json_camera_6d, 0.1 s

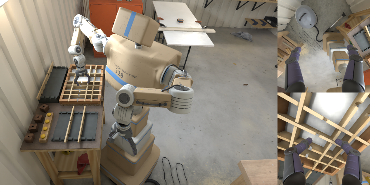R -457 -76 1544, -9 72 69, 86 -29 41, 65, tips 0 -41 146, 0 41 146. L -76 244 894, -8 71 70, -81 -45 37, 126, tips 0 75 146, 0 -74 147. Base. Camera 1137, 8 -71 -69
{"right": {"position": [-0.457, -0.076, 1.544], "rotation": [-0.495, -0.634, 0.594, 0.865, -0.292, 0.409], "gripper": 0.065, "thumb": [0.000, -0.041, 0.146], "index": [0.000, 0.041, 0.146]}, "left": {"position": [-0.076, 0.244, 0.894], "rotation": [-0.581, 0.534, -0.614, -0.810, -0.453, 0.372], "gripper": 0.126, "thumb": [0.000, 0.075, 0.146], "index": [0.000, -0.074, 0.147]}, "base": [0.000, 0.000, 0.000]}

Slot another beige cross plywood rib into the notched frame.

{"right": {"position": [-0.455, -0.076, 1.546], "rotation": [-0.229, -0.692, 0.684, 0.970, -0.101, 0.223], "gripper": 0.065, "thumb": [0.000, -0.041, 0.146], "index": [0.000, 0.042, 0.146]}, "left": {"position": [-0.076, 0.244, 0.894], "rotation": [-0.581, 0.535, -0.614, -0.810, -0.454, 0.372], "gripper": 0.126, "thumb": [0.000, 0.075, 0.146], "index": [0.000, -0.074, 0.147]}, "base": [0.000, 0.000, 0.000]}
